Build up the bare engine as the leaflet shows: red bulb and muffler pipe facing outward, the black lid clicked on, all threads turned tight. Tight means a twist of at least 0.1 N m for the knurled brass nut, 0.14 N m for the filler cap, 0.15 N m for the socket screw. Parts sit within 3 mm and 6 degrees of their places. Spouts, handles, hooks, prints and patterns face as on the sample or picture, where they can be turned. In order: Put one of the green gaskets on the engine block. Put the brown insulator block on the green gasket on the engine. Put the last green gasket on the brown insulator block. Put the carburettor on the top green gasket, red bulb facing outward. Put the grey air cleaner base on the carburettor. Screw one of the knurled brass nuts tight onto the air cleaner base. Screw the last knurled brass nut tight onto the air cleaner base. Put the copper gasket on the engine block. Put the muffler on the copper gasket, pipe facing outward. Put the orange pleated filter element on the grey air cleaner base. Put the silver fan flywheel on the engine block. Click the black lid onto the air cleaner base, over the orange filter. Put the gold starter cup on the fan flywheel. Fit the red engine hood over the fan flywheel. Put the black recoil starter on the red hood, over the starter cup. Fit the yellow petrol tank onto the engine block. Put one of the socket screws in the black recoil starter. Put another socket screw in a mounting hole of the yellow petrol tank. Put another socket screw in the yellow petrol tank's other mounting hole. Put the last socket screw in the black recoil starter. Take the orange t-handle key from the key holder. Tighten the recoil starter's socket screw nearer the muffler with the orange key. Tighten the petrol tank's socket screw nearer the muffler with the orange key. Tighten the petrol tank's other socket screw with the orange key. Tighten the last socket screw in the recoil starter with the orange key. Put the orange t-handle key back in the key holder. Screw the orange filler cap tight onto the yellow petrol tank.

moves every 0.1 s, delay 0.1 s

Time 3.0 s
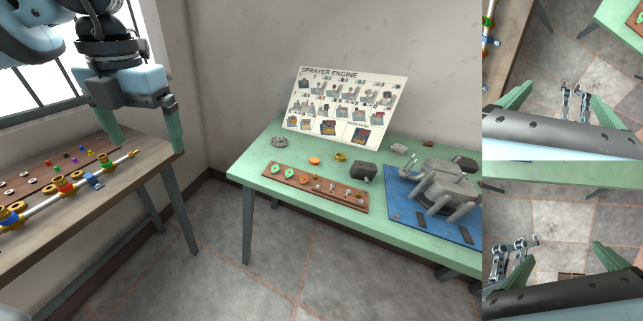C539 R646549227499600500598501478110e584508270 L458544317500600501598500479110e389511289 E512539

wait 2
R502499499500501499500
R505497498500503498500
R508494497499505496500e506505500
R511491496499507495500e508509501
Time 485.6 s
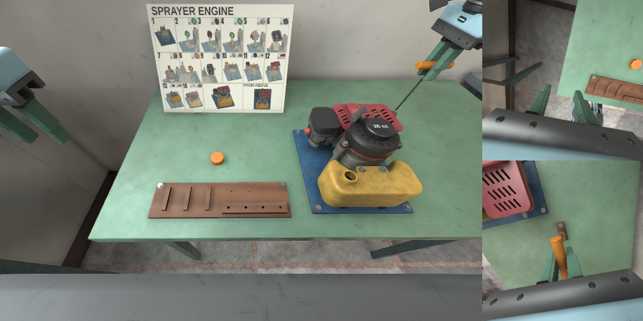C555 R612560357501600499497501600015e611520281 L420553300500600501600500500044e363521253 E500554

R500501501500500500500
hold
hold
R500501499
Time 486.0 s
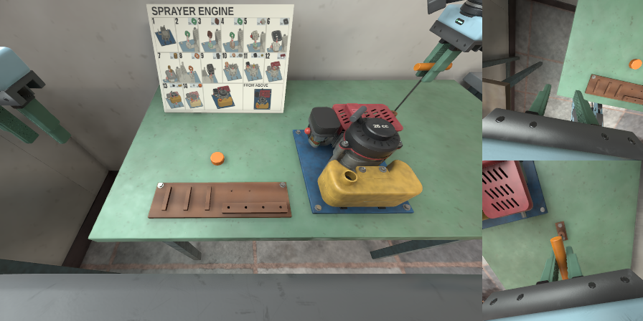C555 R612561357502600499497501600015e611520281 L420553300500600501600500500044e363521253 E500554

R500503498
R500505499
R500505500
hold
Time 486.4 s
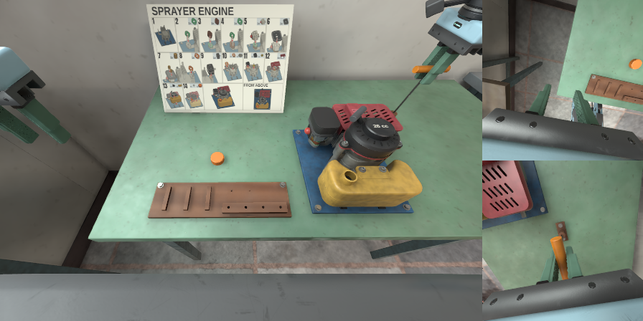C555 R612562357502600499497501600015e612521281 L420553300500600501600500500044e363522253 E500554

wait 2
R500500500
R500498500
hold
R501499500
R501502501
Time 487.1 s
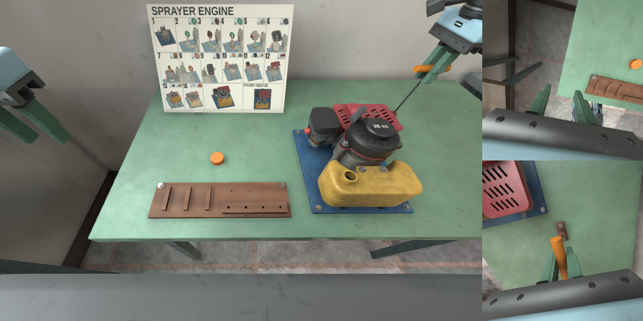C555 R612561357502600499497501600015e612521281 L420553300500600501600500500044e363521253 E500554

R500504501
hold
hold
hold
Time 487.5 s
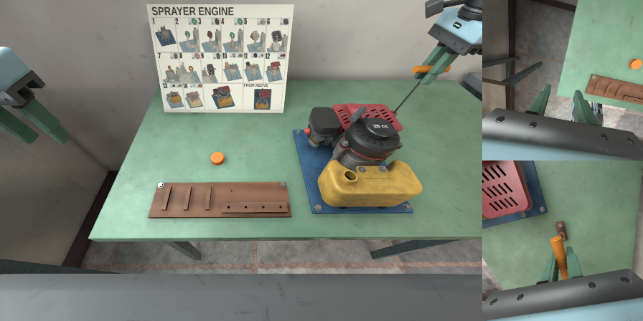C555 R613562357502600499497501600015e612521281 L420553300500600501600500500044e363522253 E500554

R500500500
R500498500
R499498499
R498499498
R499502499
R500504500500500501500
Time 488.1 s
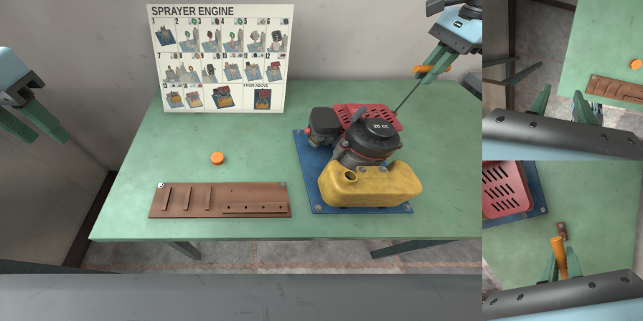C555 R612562356502600499497501600015e612521281 L420553300500600501600500500044e363521253 E500554

hold
hold
hold
R500505500
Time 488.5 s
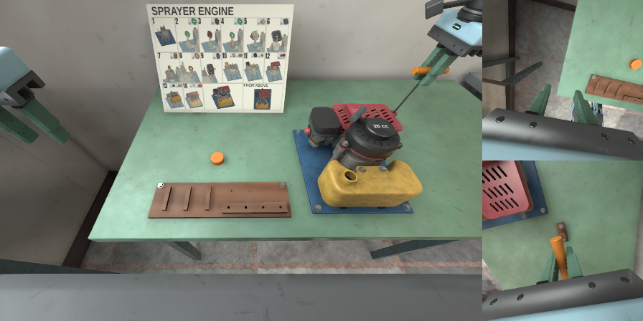C555 R612563356501600499497501600015e613521281 L420553300500600501600500500044e363521253 E500554

R500510500
R500515500
R500518500
R500515500
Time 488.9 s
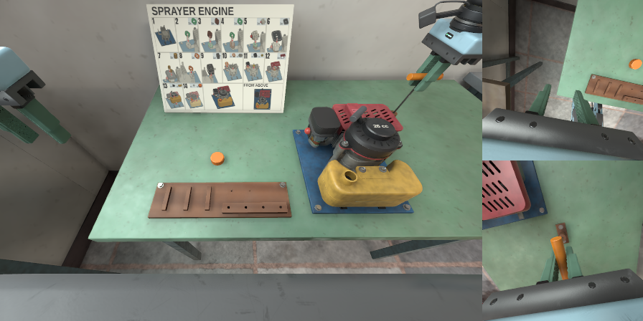C555 R612568356501600499497501600015e614523280 L420553300500600501600500500044e363521253 E500554

R500510500500500500511
hold
hold
hold
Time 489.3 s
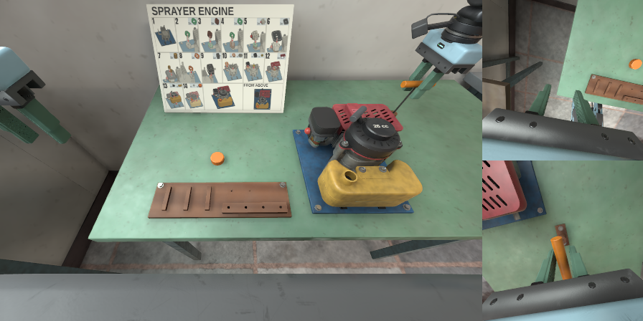C555 R612571356501600499497501600026e615526280 L420553300500600501600500500044e363521253 E500554

hold
hold
R500488500e497491501
R498474500500499500500
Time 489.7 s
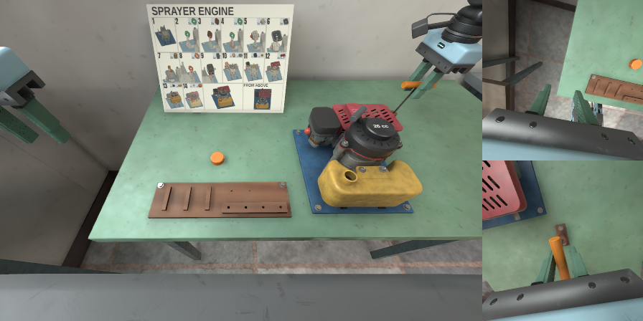C555 R612571356501600499497501600026e615526280 L420553300500600501600500500044e363521253 E500554

R488463497500495500500
R477463493500489500500
R461477490500482500500
R449495486500476500500e504495496
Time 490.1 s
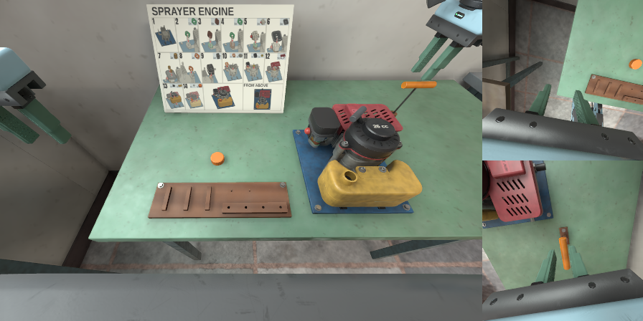C555 R605556354501600499485501599026e613519280 L420554301500600501600500500044e363522253 E500554

R443505485500474500500e503499497
R442506484500473500520e498499502
R441506484499473500500
R441507484499473500500
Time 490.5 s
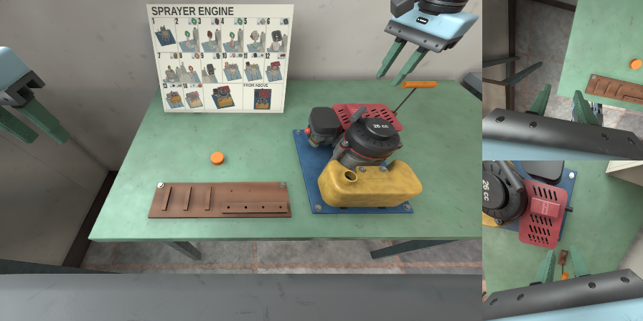C555 R581557347502600500448501586037e614518279 L420553300500600501600500500044e363521253 E500554

R441507484500473501500
R442506484500473501500e484499511
R442506484500474501500e479496513
R442507484500474500500
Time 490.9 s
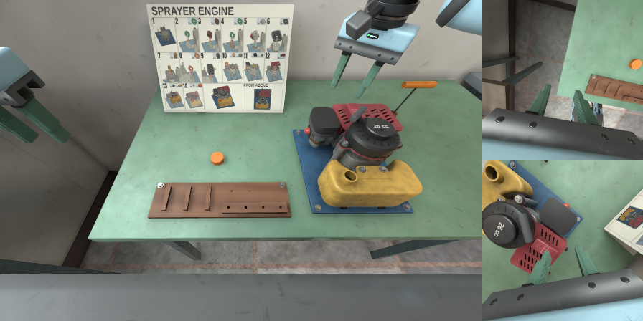C555 R555560340501600500418501558046e608518283 L420553300500600501600500500044e363521253 E500554

R442507484499473500500
R443509484499473501500
R445516485500475501500e469504515
R447523486500476500500e467505514
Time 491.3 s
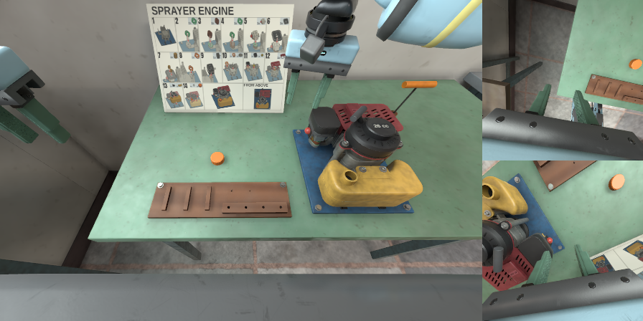C555 R530564333501600499402501521046e596519290 L420553300500600501600500500044e363521253 E500554

R448527485500476500500
R449527486500476500500
R449527486500476501500
R449527486500477501500e459513509
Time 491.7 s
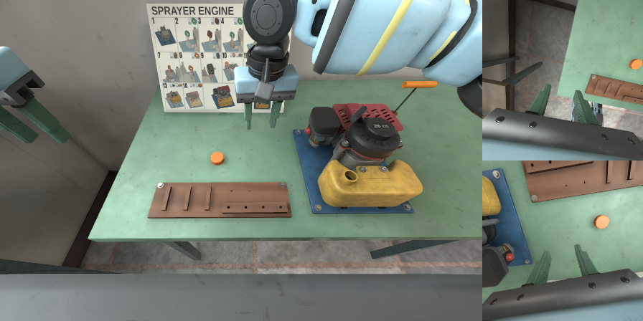C555 R507575326501600499401501484046e580523296 L420553300500600501600500500044e363521253 E500554

R448527486500477500500e457513506
R451527486500477500500e456514504
R466523490500484500500e471511501
R482516495501491500500
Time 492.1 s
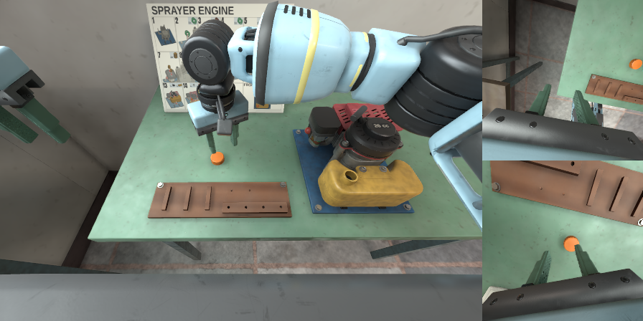C555 R486587320502600499413501452046e562529299 L420553300500600501600500500044e363521253 E500554

R493509499
hold
hold
hold
R500503500500500501500
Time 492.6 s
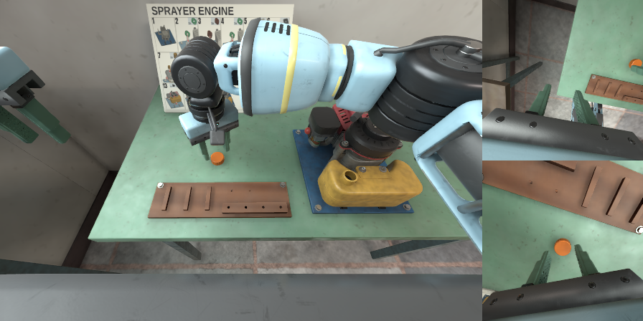C555 R483591319501600500415501447046e557531299 L420553300500600501600500500044e363521253 E500554

R499508500
R500511500
R500511500
R500511500
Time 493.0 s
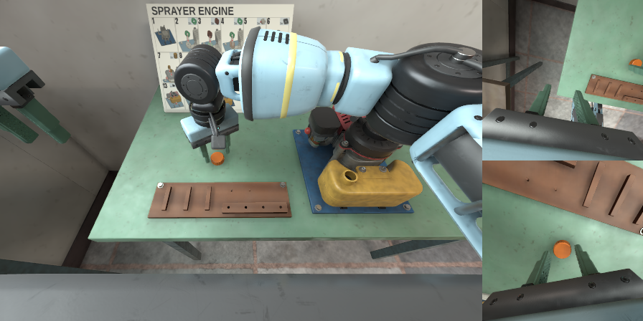C555 R483594319501600500415500447046e557533299 L420553300500600501600500500044e363521253 E500554

R500510500
R500506500
hold
hold
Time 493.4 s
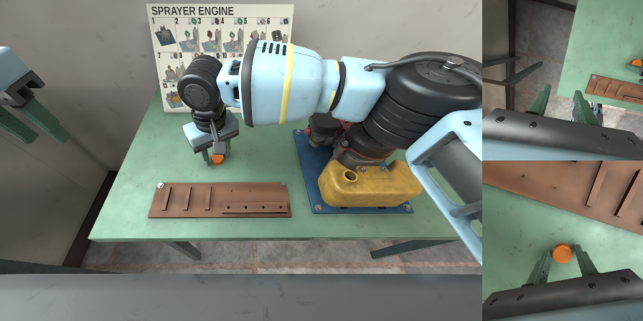C555 R483597319501600500415500447046e557535299 L420553300500600501600500500044e363521253 E500554

R500500500500500500492
hold
R500500500500500500492
R500500500500500500492
hold
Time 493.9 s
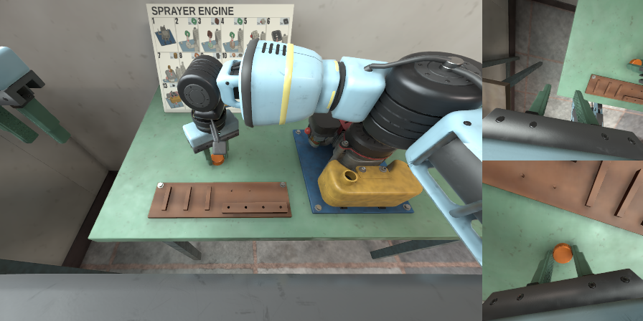C555 R483597319501600500415500447035e557535299 L420553300500600501600500500044e363521253 E500554

hold
R500500500500500500492
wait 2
R502490500
R506480498
R520476492500498500500
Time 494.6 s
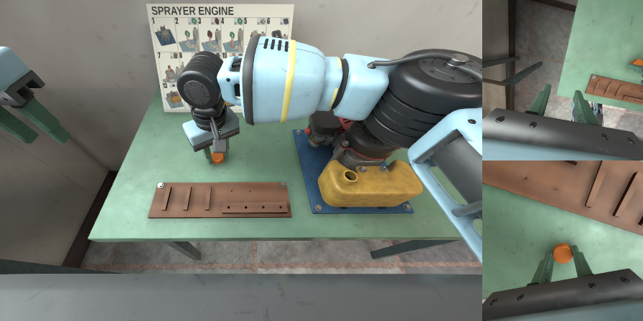C555 R484594319501600500415500447035e558535299 L420553300500600501600500500044e363521253 E500554

R534478486499496500500e538484498
R541481484499495500500
R543483483499495500500
R543484483499496499500
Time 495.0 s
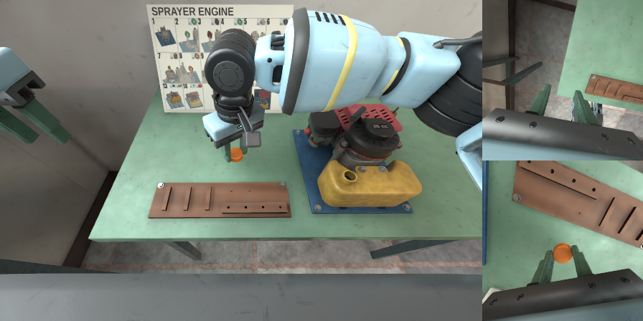C555 R496586314500600500418500443035e572529299 L420554301500600501600500500044e363522253 E500554

R543483483500496499500
R543483482500495500500e543490485 Le500500500
R543484482499495500500e543489482
R544484483499495499500
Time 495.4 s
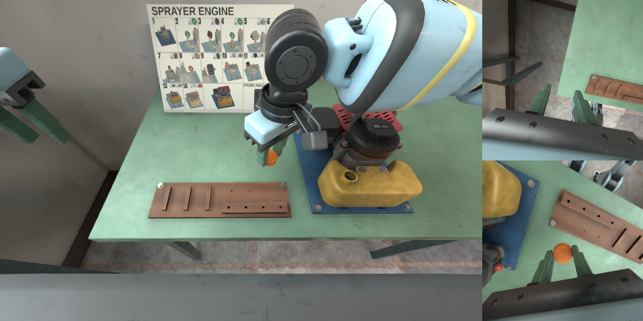C555 R517578306500600500422500437035e591525294 L420553300500600501600500500044e363521253 E500554

R543483483499495499500
R543483483499496500500
R544485483500496500500
R544489483500495500500e540499468
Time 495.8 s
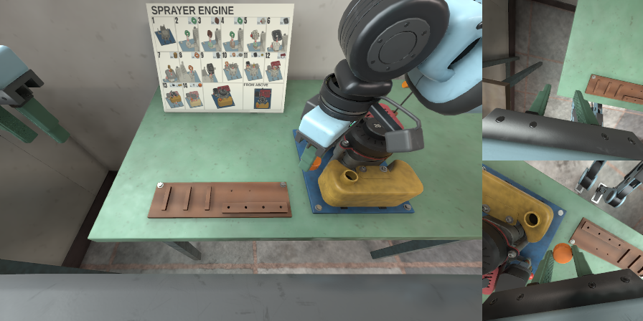C555 R536571299500600500427500432035e609523284 L420553300500600501600500500044e363521253 E500554

R542494483499495499500
R530502488499497499500
R517508494500498499500
R507507498
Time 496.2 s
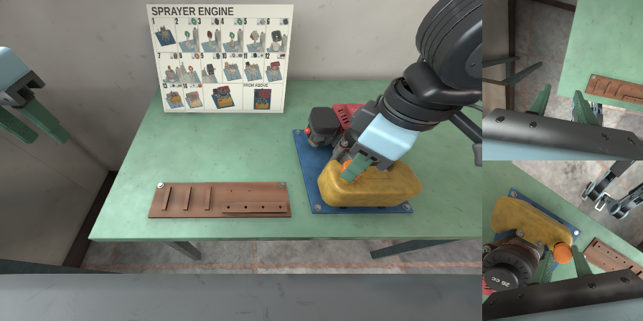C555 R551570293501600499431500428035e624524271 L420553300500600501600500500044e363521253 E500554

R501502500500500500500
hold
R500500500
hold
R500502500
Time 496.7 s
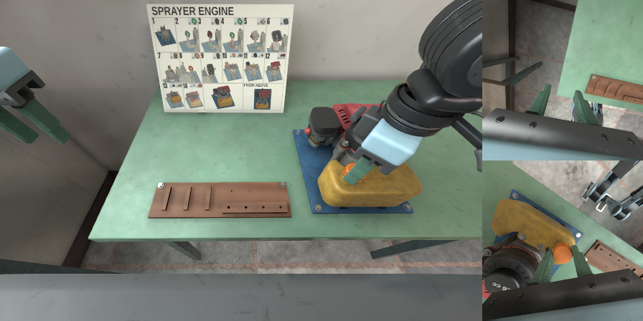C555 R552571292501600500431500427035e625526270 L420553300500600501600500500044e363521253 E500554

R499504501
R499504501
R500503500
R500503500
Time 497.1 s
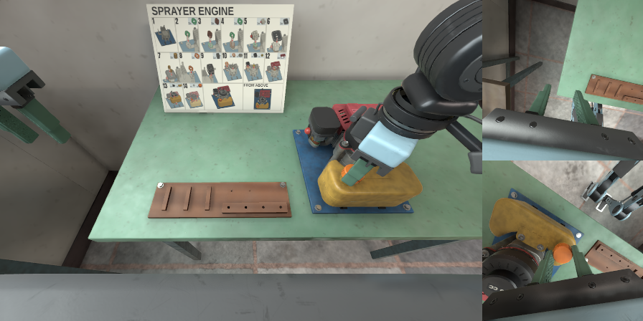C555 R552572293501600500431500427035e625526270 L420553300500600501600500500044e363521253 E500554

R500504500
R500504500
R500504500
hold
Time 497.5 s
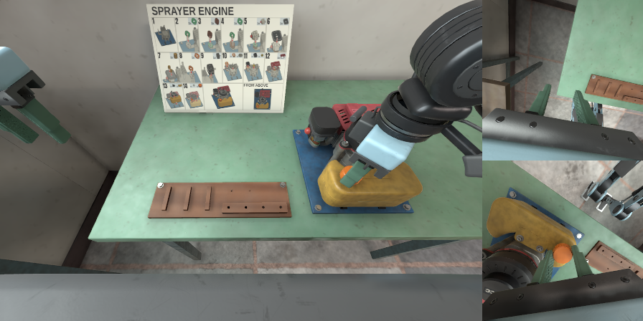C555 R552574292501600500431500427035e625527270 L420553300500600501600500500044e363521253 E500554

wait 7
R500501499
hold
R500502499
hold
hold
R500502499500521500500
R500502499500543500500
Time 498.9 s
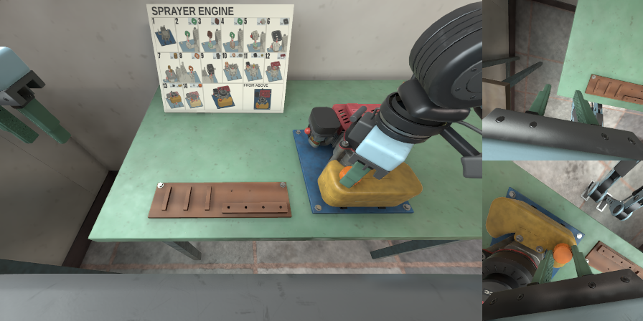C555 R552574293501600500428501430035e625527270 L420553300500600501600500500044e363521253 E500554

R500502499500551500500e502496498
R500501499500552500500
R500501499499553500500
R500501499499553501500e501497498
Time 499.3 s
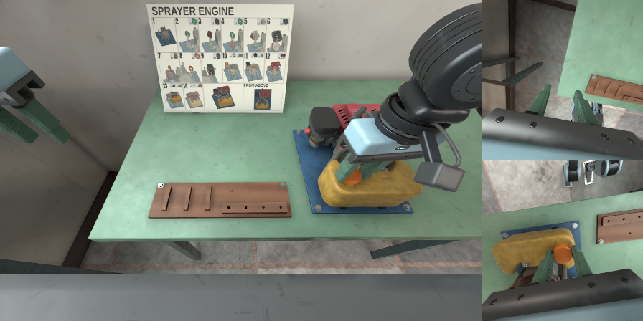C555 R552574292501600500400501498035e625526270 L420553300500600501600500500044e363521253 E500554

R500501499500552500500
R500501499500549500500e500493498
R501501499500538500500
R501501499500525500500
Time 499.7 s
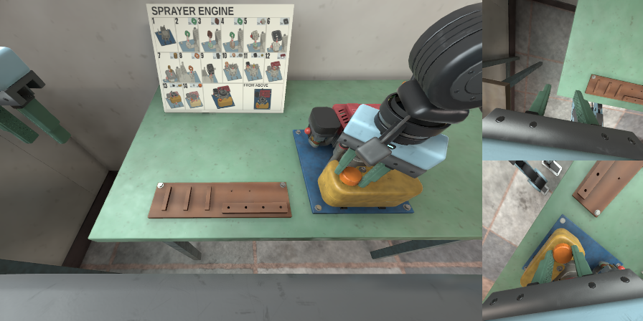C555 R552574292501600500425501566035e625524269 L420553300500600501600500500044e363521253 E500554

R501501499500519500500
R501500499500518500500
R501500499500517500500
R501500499500517500500
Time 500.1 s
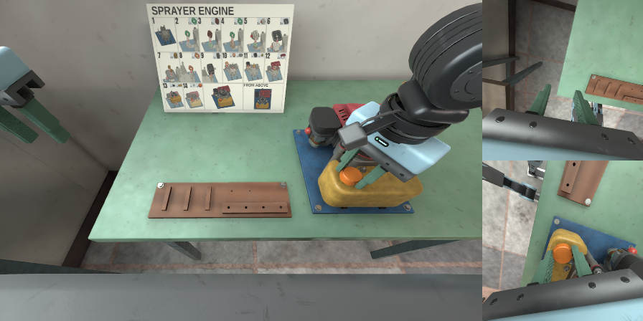C555 R552574292501600500447500585035e625523269 L420553300500600501600500500044e363521253 E500554

R501500499500518500500
R501500499500518500500
R501500499500517500500
R501500499500517500500e501496498
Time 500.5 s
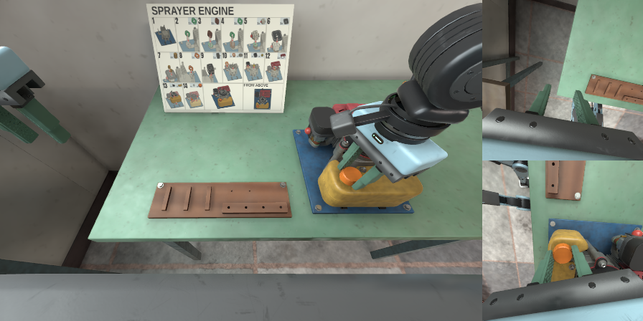C555 R552574293501600500471500596035e625523269 L420553300500600501600500500044e363521253 E500554

R501500499500518500500
R501500499499520500500
R501500499499532500500
R501500499500545500500e500494498
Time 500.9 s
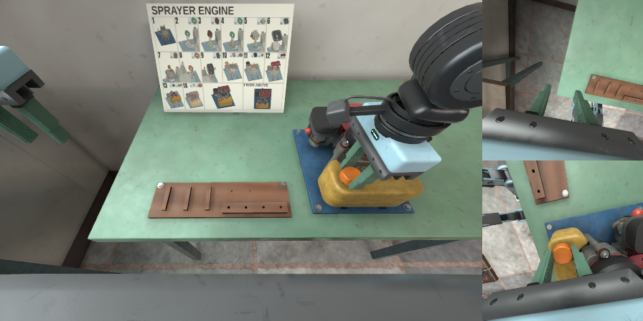C555 R552574293501600500500500600035e625522269 L420553300500600501600500500044e363521253 E500554

R501500498500551500500
R501500498499552500500
R501500498499552500500e500493498
R501500498499552500500
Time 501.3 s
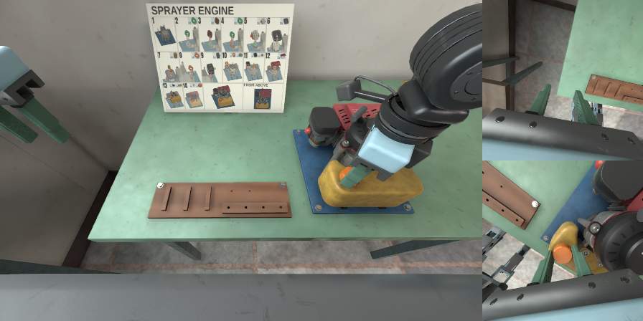C555 R552574293501600500569499573035e625520268 L420553300500600501600500500044e363521253 E500554

R501499498499552500500
R500499498499552500500
R500499498499552501500e499494498
R500499498499552501500
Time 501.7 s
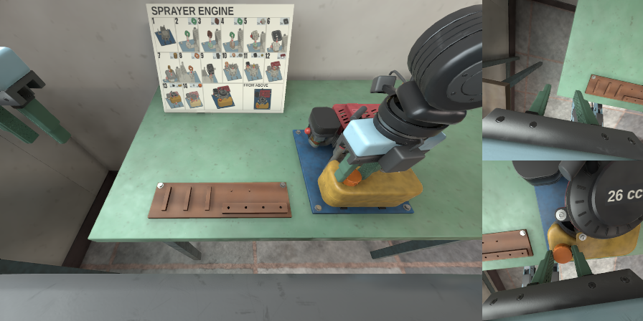C555 R552575293501600500600499504035e625518268 L420553300500600501600500500044e363521252 E500554

R500499498500552501500
R500499498500553501500e500494497
R500499498499553501500
R499499498499552500500
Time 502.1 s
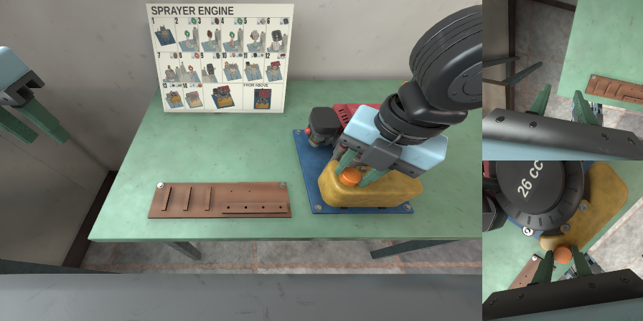C555 R552575293501600500573499432035e625516267 L420553300500600501600500500044e363521253 E500554

R499498498500552500500e499492498
R499498498500549501500
R499498498500531501500
hold
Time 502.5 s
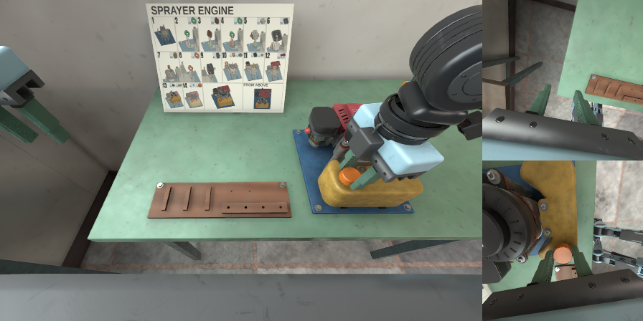C555 R552575292501600500510500401035e624513266 L420553300500600501600500500044e363521253 E500554

R499498499
hold
R500500499500500500500
hold
hold
hold
R500500500
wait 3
R500500500500500500510
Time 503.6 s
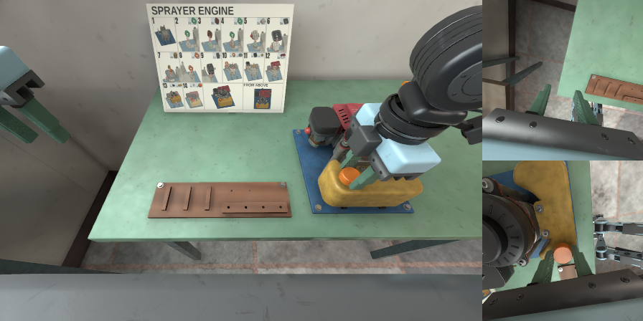C555 R552575293501600500507500400035e625513266 L420553300500600501600500500044e363521253 E500554

R500500500500500500506
hold
hold
hold
R500499499500486500500
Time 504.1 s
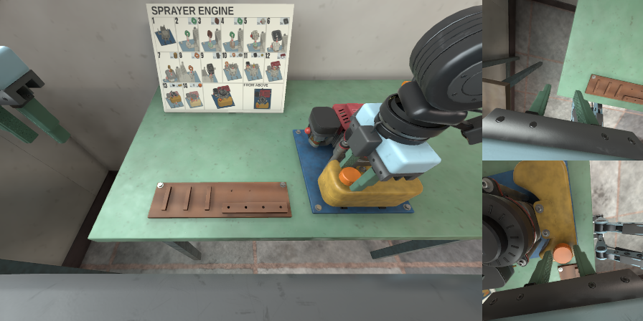C555 R552575293501600500507500400041e625513266 L420553300500600501600500500044e363521253 E500554

R499498499500464500500
R499499499500450500500e499504502
R500500500500446500500
R500500500500446500500
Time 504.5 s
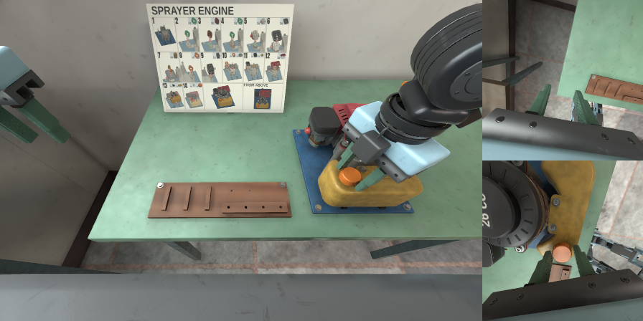C555 R552574292501600500550500413041e625515267 L420553300500600501600500500044e363521253 E500554

R500500500500446500500e500506502
R500500500500446500500
R500500500500446499500e501502501
R500500500500446499500
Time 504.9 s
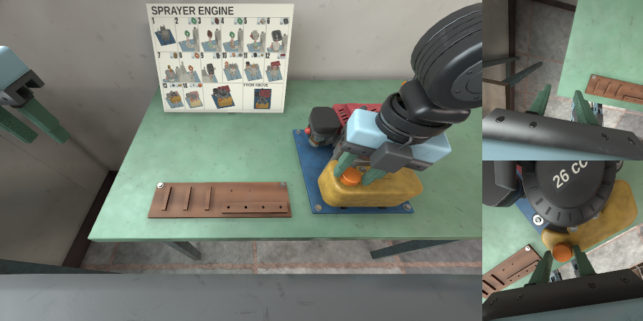C555 R552574292500600500597500477041e625518267 L420553300500600501600500500044e363521253 E500554

R500500500500446500500
R500500500500446500500
R500500500501446500500e500504501
R500500500500445500500
